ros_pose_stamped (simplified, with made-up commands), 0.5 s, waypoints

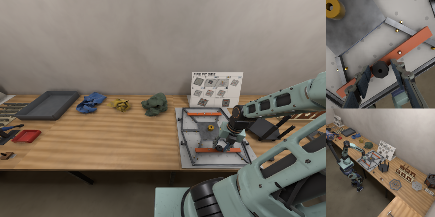R 307 -195 916, 0 -1 -100, -37 -93 1, 48. Base. Camera 2 134 1511, 73 0 -69, 0 -100 0
pose: {position: {x: 0.3074, y: -0.1954, z: 0.9162}, orientation: {x: 0.982, y: -0.189, z: -0.001, w: 0.003}}
gripper: {position: 0.0485}
base: {forward: 0.0000, left: 0.0000, turn_left: 0.000}

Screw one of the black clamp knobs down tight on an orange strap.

pose: {position: {x: 0.3074, y: -0.1941, z: 0.9166}, orientation: {x: 0.982, y: -0.190, z: 0.000, w: 0.003}}
gripper: {position: 0.0096}
base: {forward: 0.0002, left: 0.0005, turn_left: 0.000}
